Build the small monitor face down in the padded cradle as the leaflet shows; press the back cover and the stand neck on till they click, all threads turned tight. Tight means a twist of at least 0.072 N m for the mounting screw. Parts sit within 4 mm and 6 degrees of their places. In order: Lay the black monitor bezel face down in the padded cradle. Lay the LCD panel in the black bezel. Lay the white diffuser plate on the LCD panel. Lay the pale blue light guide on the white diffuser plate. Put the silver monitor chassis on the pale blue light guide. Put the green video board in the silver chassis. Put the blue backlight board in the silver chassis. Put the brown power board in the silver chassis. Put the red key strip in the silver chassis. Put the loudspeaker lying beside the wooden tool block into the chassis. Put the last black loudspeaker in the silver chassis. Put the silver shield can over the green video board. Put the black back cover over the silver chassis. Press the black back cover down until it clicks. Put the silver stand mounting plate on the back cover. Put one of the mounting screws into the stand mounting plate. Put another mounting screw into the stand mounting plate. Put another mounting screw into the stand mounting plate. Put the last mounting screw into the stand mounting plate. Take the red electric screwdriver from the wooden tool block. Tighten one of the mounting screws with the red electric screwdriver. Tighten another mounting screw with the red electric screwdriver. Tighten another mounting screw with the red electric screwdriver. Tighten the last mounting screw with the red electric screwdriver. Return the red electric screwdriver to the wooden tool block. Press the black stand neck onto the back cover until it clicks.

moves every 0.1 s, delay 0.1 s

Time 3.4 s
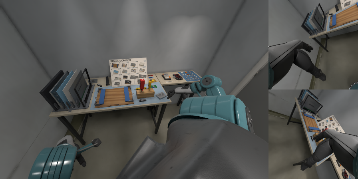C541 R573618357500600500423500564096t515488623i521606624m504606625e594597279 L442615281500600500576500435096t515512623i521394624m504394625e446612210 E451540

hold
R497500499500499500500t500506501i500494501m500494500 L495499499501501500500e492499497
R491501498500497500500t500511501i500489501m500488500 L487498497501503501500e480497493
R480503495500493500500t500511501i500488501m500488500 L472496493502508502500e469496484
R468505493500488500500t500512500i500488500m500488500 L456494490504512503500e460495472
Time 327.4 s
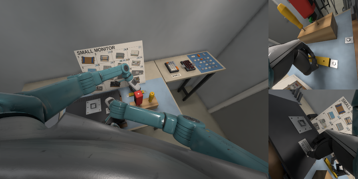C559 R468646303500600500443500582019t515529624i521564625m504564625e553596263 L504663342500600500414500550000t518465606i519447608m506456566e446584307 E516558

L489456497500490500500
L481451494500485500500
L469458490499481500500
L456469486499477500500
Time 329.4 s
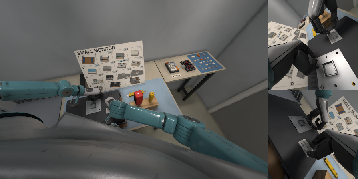C559 R468647303500600500443500582019t515529624i521564625m504564625e553596263 L439650321500600500415500447000t518465606i519447608m506456564e377554276 E516558

hold
L500503500
L500503500
L500504500
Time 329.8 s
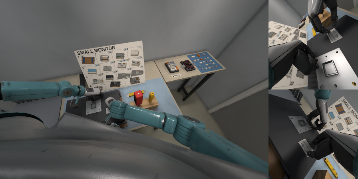C559 R468647303500600500443500582019t515529624i521564625m504564625e553596263 L439651322500600500415500447000t518465606i519447608m506456564e377555276 E516558

L500503500
L500502500
hold
hold
Lt500497499
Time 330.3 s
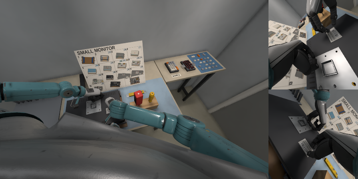C559 R468647303500600500443500582019t515529624i521564625m504564625e553596263 L439652322500600500415500447000t518465606i519447608m506456564e377556276 E516558

Lt500499500i500501500
Lt500501500i500499500
Lt500502500i500498500
Lt500503500i500497500
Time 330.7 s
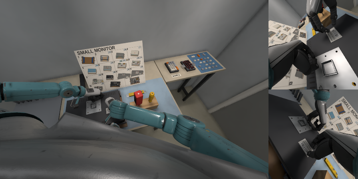C559 R468647303500600500443500582019t515529624i521564625m504564625e553596263 L439652322500600500415500447000t518466606i519446608m506456564e377556276 E516558

Lt500505501i499492500m500501504
Lt500502500m500500506
Lt500499500m500501507
Lt500498500m500500506
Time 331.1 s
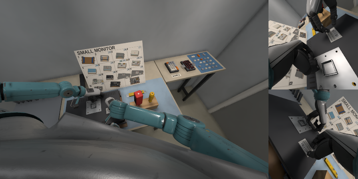C559 R468647303500600500443500582019t515529624i521564625m504564625e553596263 L439652322500600500415500447007t518469607i519439608m506456569e377556276 E516558

Lt500499500
hold
Lm500500501
hold
L501498500t500503500i499498500
L502489500
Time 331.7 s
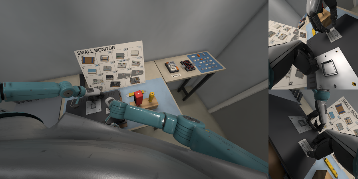C559 R468647303500600500443500582019t515529624i521564625m504564625e553596263 L439652322500600500415500447006t518468607i518438608m506457574e377556276 E516558

L506479502500502500500
L522472507500509500500
L540471513500516500500
L555481517500521499500e521525527
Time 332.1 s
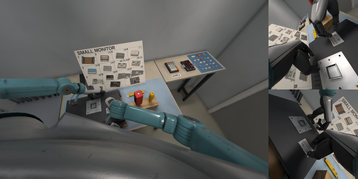C559 R468647303500600500443500582019t515529624i521564625m504564625e553596263 L443645323500600500412500452009t518471607i518436608m506457574e377554277 E516558

L563493519500522499500
L566499521500522500500
L567500521500522500500
L567499521500522500500
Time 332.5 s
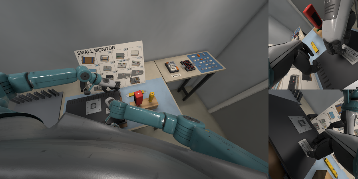C559 R468647303500600500443500582019t515529624i521564625m504564625e553596263 L468640331500600500402500481009t518471607i518436608m506457574e389567290 E516558

L566500520500521500500
L562506519501521500500
L556514517501520500500
L544530513500518500500
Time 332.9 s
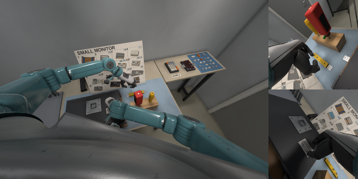C559 R468647303500600500443500582019t515529624i521564625m504564625e553596263 L496641339500600500401500513009t518471607i518436608m506457574e416577305 E516558

L531543510500515500500
L516539505501509500500
L506525502501504500500
L500512501
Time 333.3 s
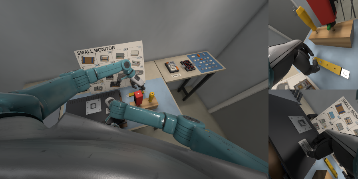C559 R468647303500600500443500582019t515529624i521564625m504564625e552596263 L510655343500600499406501534009t518471607i518436608m506457574e441583308 E516558

hold
hold
hold
hold
hold
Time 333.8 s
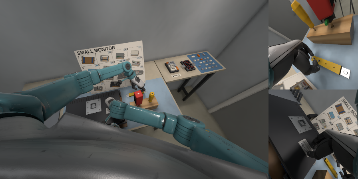C559 R468647303500600500443500582019t515529624i521564625m504564625e553596263 L510658344500600500406500535009t518471607i518436608m506457574e443584308 E516558

L501505500
L502510500501500500500
L503514500
L502515501
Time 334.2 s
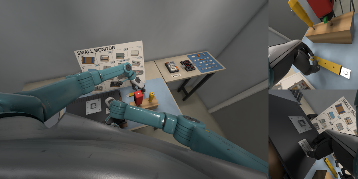C559 R468647303500600500443500582019t515529624i521564625m504564625e553596263 L510660344500600500406500535009t518471607i518436608m506457574e445584308 E516558

L501513500
L500509500
L500505500
hold
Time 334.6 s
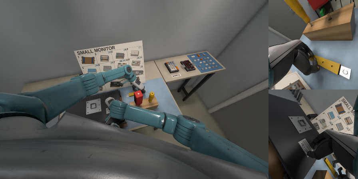C559 R468647303500600500443500582019t515529624i521564625m504564625e553596263 L511665344500600500406500535009t518471607i518436608m506457574e450585306 E516558

hold
Lt500497500i501504500
Lt500495500i501506500
hold
Li501506500
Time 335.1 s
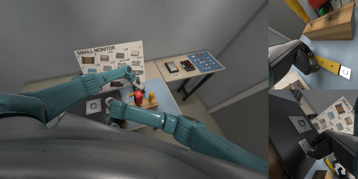C559 R468647303500600500443500582019t515529624i521564625m504564625e553596263 L511665344500600501406500535006t518469607i518439608m506457574e450585306 E516558

Lt500498500i501506500
Lt500498500i501506500
Lt500498500i500505499
Lt500501499i500501499
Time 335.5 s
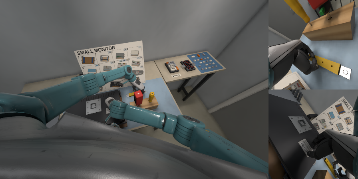C559 R468647303500600500443500582019t515529624i521564625m504564625e553596263 L511665344500600501406500535000t518465607i519446609m506457574e450585306 E516558

Lt500499498i500503498m500500499
Lt500497497m500500497
Li500504498
Lt501496498i501504498m500500497
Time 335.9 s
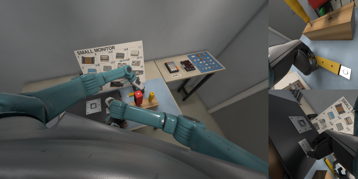C559 R468647303500600500443500582019t515529624i521564625m504564625e553596263 L511665344500600501406500535000t518466606i519447608m507456573e450585306 E516558

Lm500500497
Lm500500497
Lm500500497
hold
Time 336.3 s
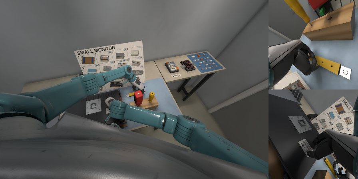C559 R468647303500600500443500582019t515529624i521564625m504564625e553596263 L511665344500600501406500535000t518465606i519447608m507456569e450585306 E516558

L500498500m500500497
L500494500
L499487500
L496481500501499500500e477493506
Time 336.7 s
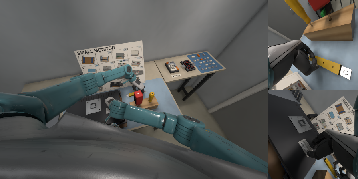C559 R468647303500600500443500582019t515529624i521564625m504564625e553596263 L511664344500600501406500535000t518465606i519447608m507456565e449585306 E516558

L483476501505497499500
L468474501509494498500
L455473499512491497500
L447471497513490496500
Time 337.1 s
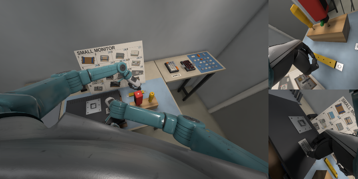C559 R468647303500600500443500582019t515529624i521564625m504564625e553596263 L502654345501599510404498529000t518465606i519447608m507456565e432582307 E516558

L444471493511489495500
L443472488508488494500
L443474483504486495500
L444476478501485495500
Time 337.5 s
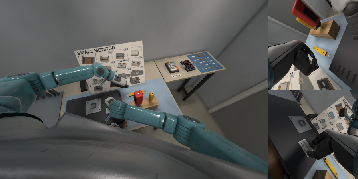C559 R468647303500600500443500582019t515529624i521564625m504564625e553596263 L478642341504597525401501511000t518465606i519447608m507456565e401575297 E516558

L446479473497485495500
L447482469493484496500
L449485466491482497500
L451489462489481497500
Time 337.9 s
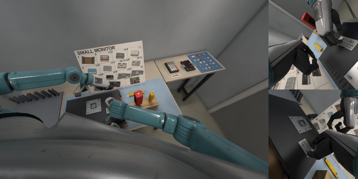C559 R468647303500600500443500582019t515529624i521564625m504564625e553596263 L455633329504598521401507488000t518465606i519447608m507456565e380558282 E516558

L453493459487479498500
L454498458486478499500
L464504465488481500500e494467483
L477508476493485501500e497486487
